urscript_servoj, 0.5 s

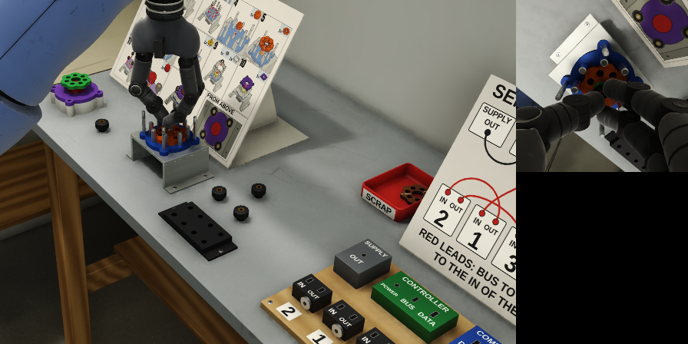R joints 135 15 -128 121 -51 27 -118, 614 -25 112, -2 -5 -100, 60 -80 3, 0, tips 0 -9 175, 15 10 178, -15 5 176. Torso joints 546. Camera -158 -977 832, 60 57 -56, 71 -70 5
servoj([2.3534, 0.2605, -2.2403, 2.1051, -0.8936, 0.4784, -2.0588])
rq_move(255)
set_thumb([0.000, -0.009, 0.175])
set_index([0.015, 0.010, 0.178])
set_middle([-0.015, 0.005, 0.176])
set_torso([0.546])

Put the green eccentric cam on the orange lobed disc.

servoj([2.3432, 0.2598, -2.2441, 2.1060, -0.8918, 0.4663, -2.0589])
set_thumb([0.000, -0.004, 0.173])
set_index([0.015, 0.005, 0.176])
set_middle([-0.015, 0.004, 0.176])
